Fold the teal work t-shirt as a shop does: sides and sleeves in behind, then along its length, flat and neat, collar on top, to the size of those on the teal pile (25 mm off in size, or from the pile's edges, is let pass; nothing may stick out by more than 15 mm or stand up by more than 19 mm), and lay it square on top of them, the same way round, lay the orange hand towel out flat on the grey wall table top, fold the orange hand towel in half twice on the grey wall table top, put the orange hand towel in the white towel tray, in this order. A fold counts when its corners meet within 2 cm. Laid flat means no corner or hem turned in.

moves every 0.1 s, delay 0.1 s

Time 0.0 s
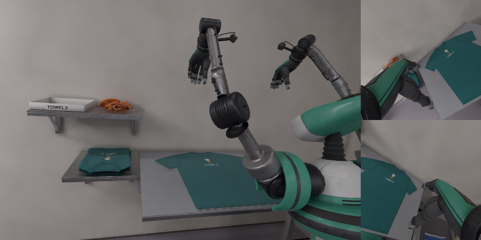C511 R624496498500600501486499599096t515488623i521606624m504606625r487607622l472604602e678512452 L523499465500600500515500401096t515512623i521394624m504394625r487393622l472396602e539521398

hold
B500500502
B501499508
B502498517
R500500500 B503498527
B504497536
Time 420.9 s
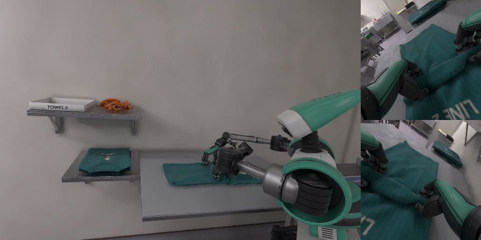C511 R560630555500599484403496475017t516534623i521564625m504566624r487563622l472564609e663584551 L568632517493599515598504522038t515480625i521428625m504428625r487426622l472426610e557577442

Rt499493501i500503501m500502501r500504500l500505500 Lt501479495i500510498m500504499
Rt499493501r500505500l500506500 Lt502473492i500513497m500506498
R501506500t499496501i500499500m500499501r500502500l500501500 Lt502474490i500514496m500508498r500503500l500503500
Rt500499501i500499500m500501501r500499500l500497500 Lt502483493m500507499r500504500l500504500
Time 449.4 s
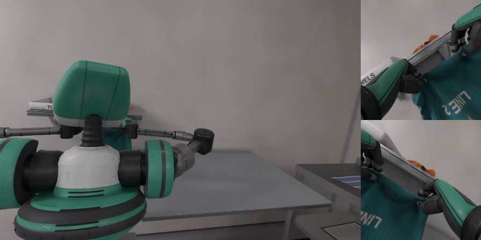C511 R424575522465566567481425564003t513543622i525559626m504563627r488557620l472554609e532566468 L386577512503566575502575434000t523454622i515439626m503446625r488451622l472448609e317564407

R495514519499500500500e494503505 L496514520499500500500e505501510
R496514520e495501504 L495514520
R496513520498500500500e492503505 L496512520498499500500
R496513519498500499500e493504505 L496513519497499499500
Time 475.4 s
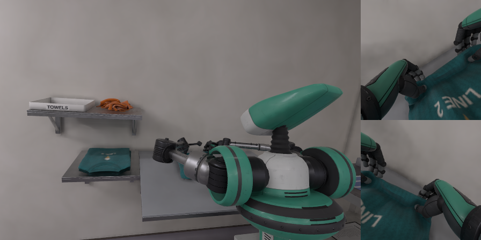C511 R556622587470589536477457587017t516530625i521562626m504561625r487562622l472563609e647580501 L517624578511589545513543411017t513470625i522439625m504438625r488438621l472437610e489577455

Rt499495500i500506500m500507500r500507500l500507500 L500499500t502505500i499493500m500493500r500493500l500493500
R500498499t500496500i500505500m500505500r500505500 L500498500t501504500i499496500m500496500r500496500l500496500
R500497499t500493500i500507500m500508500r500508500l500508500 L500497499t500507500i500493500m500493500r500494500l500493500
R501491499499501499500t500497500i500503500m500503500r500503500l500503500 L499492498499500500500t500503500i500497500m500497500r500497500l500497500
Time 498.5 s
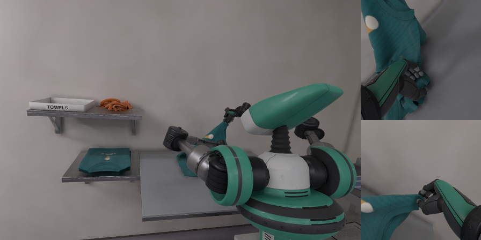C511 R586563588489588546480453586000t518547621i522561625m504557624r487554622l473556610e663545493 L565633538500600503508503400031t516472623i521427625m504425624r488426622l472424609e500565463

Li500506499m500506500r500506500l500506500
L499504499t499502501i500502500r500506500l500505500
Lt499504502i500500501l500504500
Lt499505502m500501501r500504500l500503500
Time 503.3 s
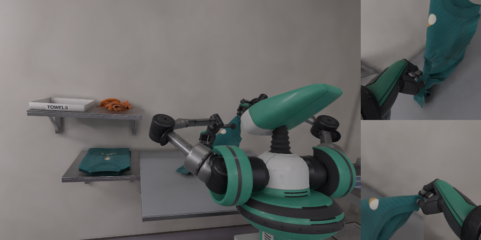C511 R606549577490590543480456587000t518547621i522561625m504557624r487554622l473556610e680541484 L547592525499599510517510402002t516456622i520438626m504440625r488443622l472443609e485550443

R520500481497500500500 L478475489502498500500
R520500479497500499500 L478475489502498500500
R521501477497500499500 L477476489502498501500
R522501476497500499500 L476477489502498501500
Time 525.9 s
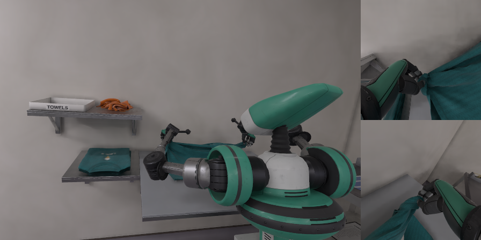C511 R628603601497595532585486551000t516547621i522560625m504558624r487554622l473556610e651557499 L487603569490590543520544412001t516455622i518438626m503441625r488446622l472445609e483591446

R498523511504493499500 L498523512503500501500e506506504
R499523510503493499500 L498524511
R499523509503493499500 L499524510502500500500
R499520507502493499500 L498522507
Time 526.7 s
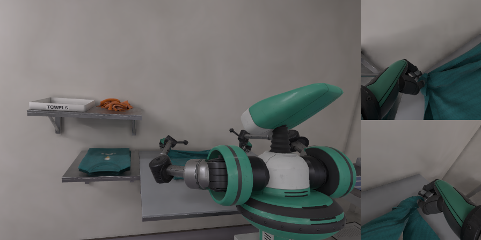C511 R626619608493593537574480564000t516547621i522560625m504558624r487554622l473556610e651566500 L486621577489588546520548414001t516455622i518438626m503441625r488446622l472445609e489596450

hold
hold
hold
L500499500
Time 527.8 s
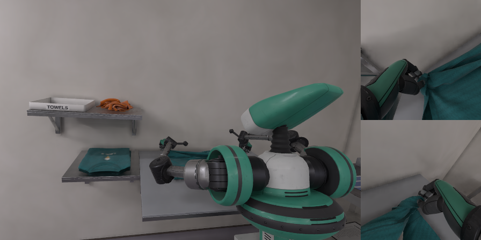C511 R626620609493592538573479565000t516547621i522560625m504558624r487554622l473556610e651566500 L486622578489588547520548415001t516455622i518438626m503441625r488446622l472445609e489597450

R494506512503497500500 L498506507
R493506514504497500500 L498507508501500500500
R493507514504497500500 L498506509
R493507514504497500500 L498507509502500501500
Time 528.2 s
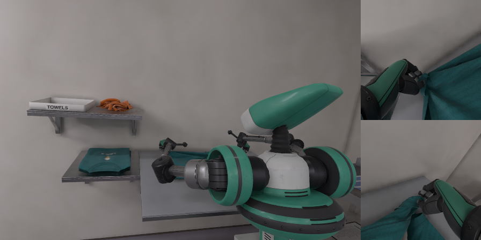C511 R623623614492591541571476566000t516547621i522560625m504558624r487554622l473556610e646571501 L485624581490587548520549415001t516455622i518438626m503441625r488446622l472445609e491597452

R493506514504497500500 L499507509
R494505511504498500500 L499506506
R497503507 L499503504r500501500
R499501503
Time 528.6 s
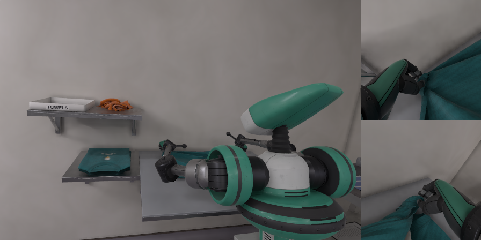C511 R621625619490589545569473568000t516547621i522560625m504558624r487554622l473556610e636579500 L484627584489586549519551416001t516455622i518438626m503441625r488446622l472445609e494597455

Re497503500
hold
hold
hold
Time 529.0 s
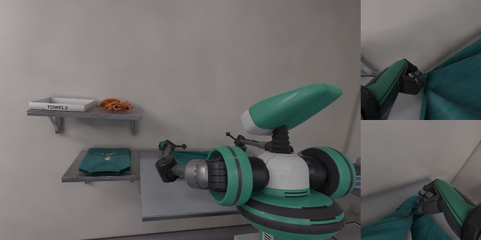C511 R621626619490589545569473568000t516547621i522560625m504558624r487554622l473556610e633581499 L484627584489586549519551416001t516455622i518438626m503441625r488447622l472445609e495598455

L500499500
hold
Rt502519490i498484494 Lt503478489i502520492
Rt501515493i498487495m500495498 Lt502483492i502517494m501507497
Rt501512495i498488496 Lt501486494i501515495m501506498
Rt500505498i498491497m500497499r500502500l500502500 Lt499492497i500512496m501504499r500498500l500498500
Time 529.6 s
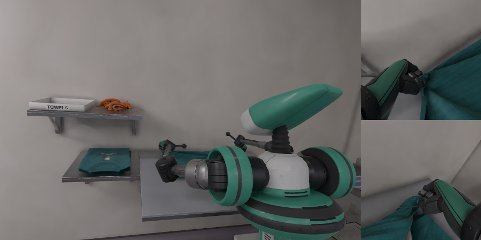C511 R621626619491589545569473567000t516547621i522560625m504558624r487554622l473556610e633581499 L484627584489586549519551416001t517456622i521438626m503441625r488447622l472445609e495598455

Rt500494502i499497499m501501500r500505500l500505500 Lt498503501i500505498m501500500r500494500l500494500
Rt499486503i500501500m501503501r500507500l500506499 Lt498510502i500501499m500498500r500492500
Rt499485503l500506500 Lt498511502l500494500
Rt499487502i500502500 Lt498509501i500499500
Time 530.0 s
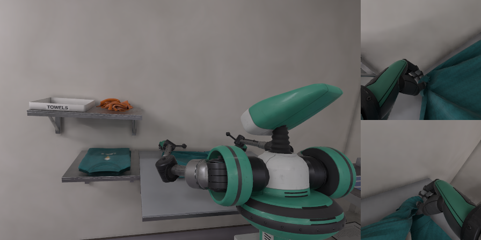C511 R621626619491589545569473567007t515538623i521560625m504560625r487560622l473561609e633581499 L484627584489586549519551416008t516463624i521440625m504440625r488440622l472439609e495598455

R500499500t500493501i500502500m500502500r500503500l500503500 Lt499506500i500498500m500498500r500498500l500496500
R501499500t500493500i500507500m500507500r500507500l500507500 L500499500t500508500i500493500m500493500r500493500l500492500
R502499500t500499500i500503500m500503500r500503500l500503500 L500498500t500502500i500497500m500497500r500497500l500497500
R504498501t500495500i500507500m500507500r500507500l500507500 L500497500t500506500i500493500m500493500r500493500l500494500
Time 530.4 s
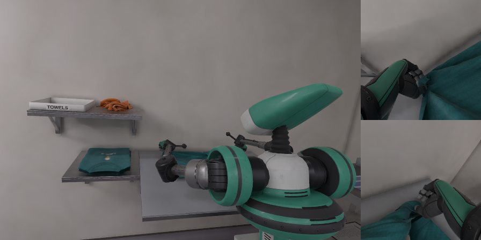C511 R621626620491589545569473567022t515528624i521565625m504564625r487565622l473567609e633581499 L484627584489586549519551416021t515472624i521436625m504435625r488435622l472432610e495598456

R505496501500499500500t500498500i500502500m500502500r500502500l500502500 L500494499t500502500i500497500m500498500r500498499l500498500
R508491500500497499500t500493500i500507500m500508500r500508500l500508500 L499485496498500499500t500507500i500492500m500492500r500492499l500492500
R513484500499496498500t500498500i500502500m500502500r500502500l500502500 L498475492497500499500t500502500i500498500m500498500r500498500l500498500
R516479499498494497500t500493500i500506500m500507500r500506500l500506500 L498469488495500499500t500507500i500494500m500494500r500493500l500494500
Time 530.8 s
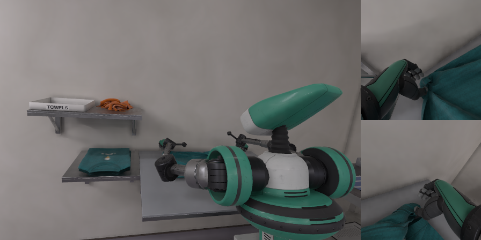C511 R623623620491589545567472569032t515524624i521570625m504570626r487571622l473573609e637579500 L484623584490587548520549415032t515476624i521429625m504429625r488429621l472427610e494597455

R513479498497492497500t500498500i500502500m500502500r500501500l500501500 L500471486494500499500t500502500i500498500m500498500r500498500l500498500e488484494
R509482496497490496500t500494500i500505500m500505500r500505500l500505500 L501478484493500499500t500507500i500493500m500493500r500493500l500493500
R504487494497489496500t500498500i500502500m500501500r500502500l500502500 L503486482492499498500t500502500i500498500m500498500r500498500l500498500
R502489492496488496500t500495500i500504500m500504500r500505500l500505500 L505492480492498498500t500507500i500494500m500494500r500493500l500493500
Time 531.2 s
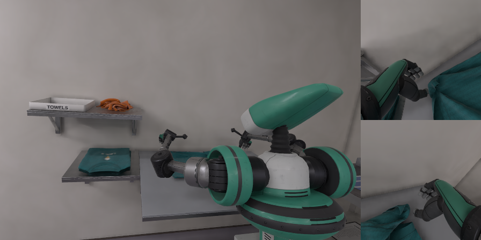C511 R628616619490591541557471577041t514519624i521575625m504575626r487575622l473577609e648571501 L484613577491591541520542411042t515482624i521424625m504424625r488424622l472422610e489591453

R501489490495486496500t501498500i500502500m500502500r500502500l500502500 L506492478491498498500t500502500i500498500m500498500r500498500l500498500
R502490488495484496500t501496500i500504500m500504500r500504500l500504500 L507492474490498498500t500507500i500493500m500493500r500493500l500493499
R502491486495484495500t500498500i500502500m500502500r500502500l500502500 L507492473490498498500t501502500i500498500m500498500r500499500l500499499
R502493486494483495500t500497500i500503500m500503500r500503500l500503500 L508494472491497498500t501507500i500494500m500494500r500494500l500494500
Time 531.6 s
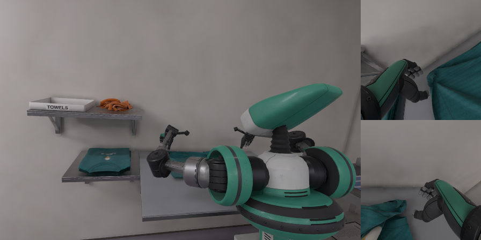C511 R629612614489594533538473588048t515515624i521578625m504578626r487579622l472581610e659566500 L487610567493595529524530408053t514487624i521419625m504419626r488418622l472416609e486589449

R501493486494483495500i500502500e519491494 L509496473491497497500t500506500i500495500m500495500r500495500l500495500
R501495486494483495500t500498500i500502500m500502500r500502500l500502500e517493494 L508497473491497497500i500495500
R500497487494483495500t500498500i500502500m500502500r500502500l500502500e514496494 L508498475491498498500t500503500
R500499487494483496500 L508499477492498498500r500499500
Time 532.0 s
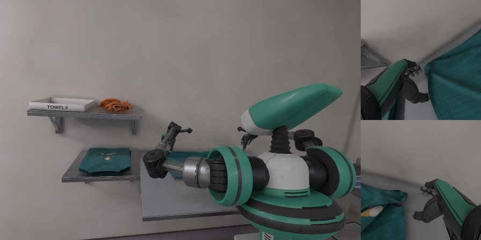C511 R629610608490597523514478597053t515513624i521581625m504581626r487581622l472584610e667562497 L491609556495598517529518406064t515493624i521414625m504414625r487413622l472412610e482588445

R499503487495484496500t500498500i500502500m500502500r500502500 L509503478493498498500l500498499
R497505488495484495500r500501500 L509505479494498498500
R495507487495483495500r500501500l500501500 L509508480494498498500e495498492
R494508487495483495500t500499500 L509510480494498498500
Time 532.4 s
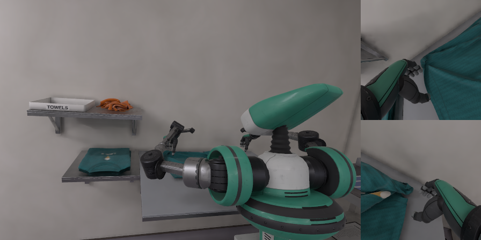C511 R628611603493599514491485598057t515511624i521582625m504583626r487583622l472585610e672563496 L495610547497600508532509406066t515494624i521413625m504413625r487413622l473414610e480588442

R494510488496484496500 L510511481495498498500l499496499
R494511489496487496500 L509511484496498498500
R496509491496489497500i500501500 L507509488497498499500
R497505494498492498500 L505506493498499499500
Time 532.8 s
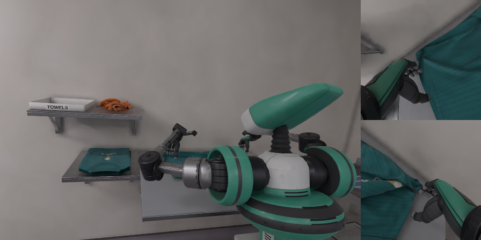C511 R626615598497600508470492595057t515511624i521583625m504583626r487583622l472586610e673565496 L498615540500600502535502406066t515494624i521413625m504413625r487413622l472411609e478588439

R498503497499496499500 L503504495498500500500
R499502498
hold
L500500500
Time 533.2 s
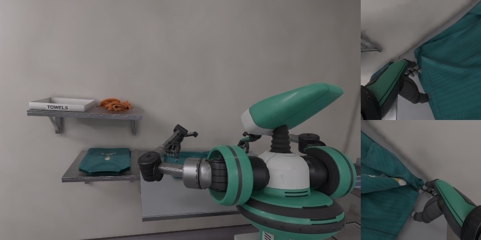C511 R626616597498600506465494593058t515511624i521583625m504583626r487583622l472586610e673566496 L500616538500600500536500407066t515494624i521413625m504413625r487413622l472410609e478589438

R501499500500499500500
hold
hold
hold
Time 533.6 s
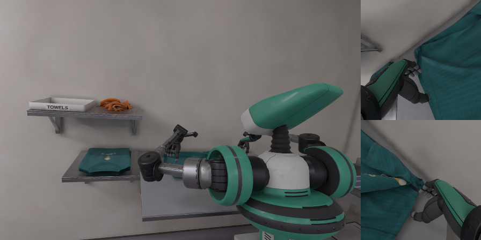C511 R626616597498600506464494593058t515511624i521583625m504583626r487583622l472586610e673566496 L500617538500600500536500407066t515494624i521413625m504413625r487413622l472410609e478589438

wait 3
L500500500
hold
hold
R500500500
R499502500 L501502499
R498505501 L501505498500501500500
R497509502499501500500 L502511497500502500500
R496513504 L502515496501503500500
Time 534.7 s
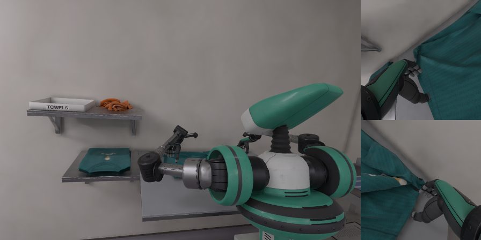C511 R625618597498600506464494593058t515511624i521583625m504583626r487583622l472586610e672567496 L500618538500600500535500406066t515494624i521413625m504413625r487413622l472410609e478589438

R495516505499500499500 L503519495501503500500
R495517505499500499500 L502520494501503500500
R495516505499500499500 L503519494500504500500
R496515504499501500500 L502517494500504500500
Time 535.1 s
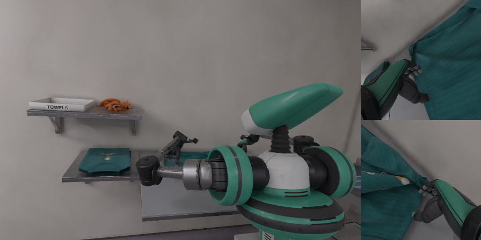C511 R624624599499600504464496593058t515511624i521583625m504583626r487583622l472586610e668570498 L501626536500600501531501405066t515494624i521413625m504413625r487413622l472410609e477592435

R497511503499500500500 L502514496
R498507502 L502509497
R499503501 L501504498500501500500
hold
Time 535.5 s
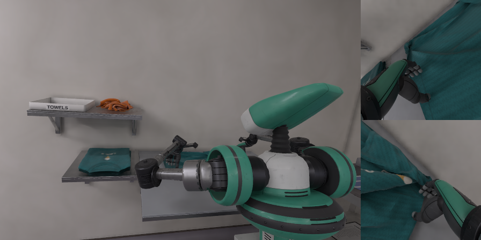C511 R622629600499600502464497593058t515511624i521583625m504583626r487583622l472586610e664573499 L502631535500600501528501404066t515494624i521413625m504413625r487413622l472410609e476593432

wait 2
R500500500 L500500500
R500501500 L500501500
R500503500 L500503500
R500504500 L500504500
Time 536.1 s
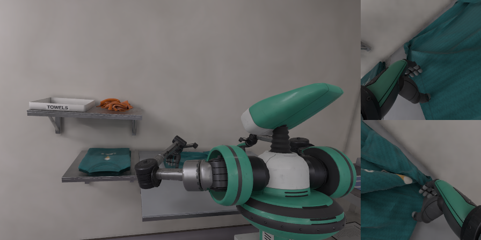C511 R622629601499600503464497593058t515511624i521583625m504583626r487583622l472586610e663573499 L502631534500600501527501404066t515494624i521413625m504413625r487413622l472410609e476594432

R500504500 L500504500
R500503499 L501503500
R500503499 L501504500
R500504500m500501500 L500505500m501499500
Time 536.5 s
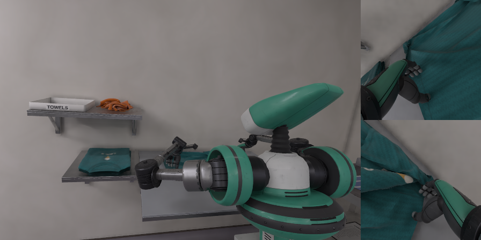C511 R622630601499600503464497593058t515511624i521583625m504583626r487583622l472586610e663574499 L502632535500600501527501404066t515494624i521413625m504413625r487413622l472410609e476594432

hold
R500504500 Lt501499500
R500505500
hold
Rt501499500
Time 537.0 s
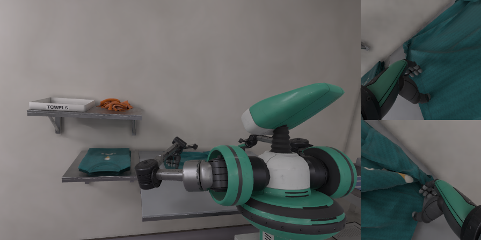C511 R622631600499600503464497593058t515511624i521584625m504583625r487583622l472586610e663575499 L502633535500600501527501404066t515494624i521413625m504413625r487413622l472410609e476594432

L500505500
Lm500499500
hold
Lt501499500
hold
Rt501498500
Lm499500500
Rm500501500
R500505500 Lt501498501
Rt501503500i500499500m500499500r500496500l500496500 Lt500497500r500504500l500505500
Rt501510500i500495500m500497500r500495500l500494500 Lt501491500i500504500m500502500r500506500l500506500
R500506500499500500500t501520498i499490499m500495499r500495500 Lt501480499i500509500m501505500
Rt502531494i499484498m500491499r500497500l500497500 Lt502469495i500516499m501509499l500502500
R500505501t502528493i499484498m500490499r500495500l500496500 Lt503467493i500517498m500511499r500504500l500503500
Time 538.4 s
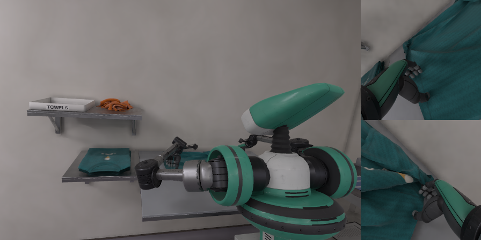C511 R622631600499600503464497593048t515517624i521579625m504581625r487579622l472580610e663575499 L502633534500600501527501404058t515488624i521416625m504414625r487418622l472416609e476594432

R500505501t501513497i500490499m500492500r500493500l500493500 Lt502480495i500514498m500511499r500508500l500508500
Rt500501500l500495500 Lt500494499i500507499m500506500r500507500l500506500
Rt499489504i500503501m500501501r500499500l500499500 L501504499t499511504i500498501m500500501r500502500l500502500
Rt499481505i500508502m500504502r500503500l500503500 Lt498522505i500491501m500496501r500497500l500497500
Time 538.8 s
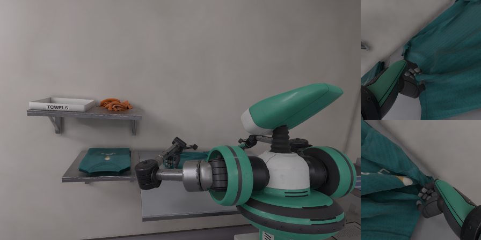C511 R622631601499600503464497593013t517541619i521566624m504570623r487572622l472574610e663575499 L502633535500600502527502404014t517459619i521432624m504427624r487425622l472423609e476594432

Rt499480504i500509501m500505501r500504500l500504500 Lt498524504i500490501m500495501r500496500
R501505500t499484502i501509501m500505501 Lt499519502i500490501m500495501
Rt499488501i501507500m500505501 L500505500t499515502i500493501m500496501l500499500
Rt499490501 Lt500512501i500495501m500497501
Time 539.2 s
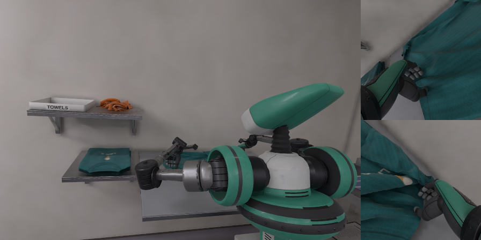C511 R622631600498600503464497593036t516523623i521574625m504574624r487575622l472578610e663575499 L502633535500600502527502404041t515479623i521423625m504423625r487422622l472420609e476594432

Lt500510501
Rt500500501m500501501r500496500l500496500 Lt501501500i500499500r500504500l500504500
Rt501510499i499495500m500499500 Lt501489499i500505499m500502499
Rt502519496i499490499m500496499 Lt502477497i500511499m500505499r500504500
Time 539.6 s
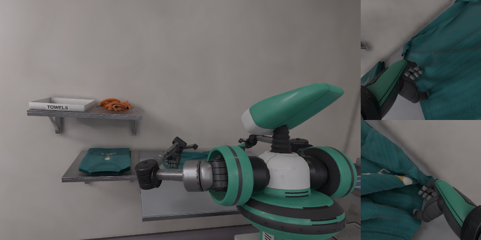C511 R622631600499600503464497593044t515518624i521577625m504576625r487575622l472577610e662575499 L502633535500600502527502404052t514487624i521419626m504421625r487422622l472420609e476594432

Rt502526493i499486498m500494499 Lt503467492i500516497m500508498
Rt502526492i500485497m500492499r500497500l500497500 Lt504469491i500516497m500509499r500502500l500502500
Rt501515496m500493500r500496500l500496500 Lt502482494i500513497m500509499r500505500l500506500
Rt501508498i500491498m500494500r500494500l500494500 Lt500494499m500507500r500507500l500507500
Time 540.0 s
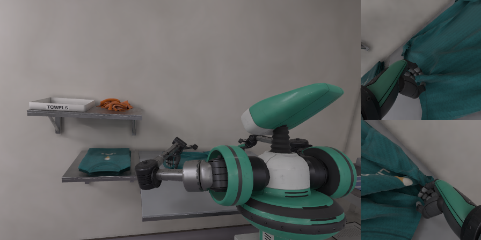C511 R622631601499600503464497593010t517543618i520566624m504569623r487571622l472574610e663575499 L502633535500600502527502404011t517457618i521433623m504428623r488426622l472424609e476594432

Rt500501501i500496500r500494500l500494500 L500504499t499502502i500504500r500508500l500507500
R501505499t499497502i500498500r500495500l501494500 Lt499506504i500502501m500502501r500506500l500505500
Rt499493503i500500501m500500501r500496500 L500505499t499508504i500501501r500504500l500505500
Rt499492504r500497500l500497500 Lt499509504i500499501m500500501r500503500
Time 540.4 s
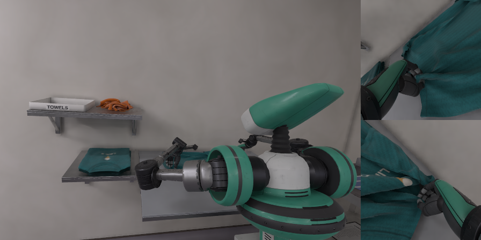C511 R622631601499600503464497593002t517546619i521561623m504564623r487564622l472566610e663575499 L502633535500600502527502404004t517455619i521437623m504435623r488434622l472432609e476594432

R501506500t499492503i500502501 L500506499t499507503m500500501r500503500l500503500
Rt499494502m500500501 Lt499506502r500502500
Rt499493502m500501501r500501500l500501500 Lt499507502i500498501r500499500l500499500
Rt499493503i500501502m500499502 Lm500499501r500499500l500499500
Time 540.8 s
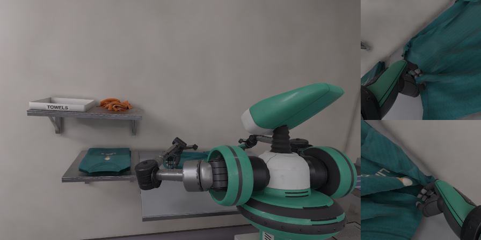C511 R622631601498600503464497593009t516538622i521561624m504564624r487561622l472563610e663575499 L502633535500600502527502404011t516462622i521437624m504435624r488438622l472436609e476594432

Rt500499501i500502501m500502501r500499500l500500499 Lt500501501l501500500
Rt501507498i500498499m500499500l500498500 Lt500495499i500501500m500501500r500501500l500501500
R501507500t501511497i500496499m500498500r500497500l500497500 L500506500t501492498i500503499
Rt502515495i500493498m500496499 Lt502485495i499507498m500504499l500501500
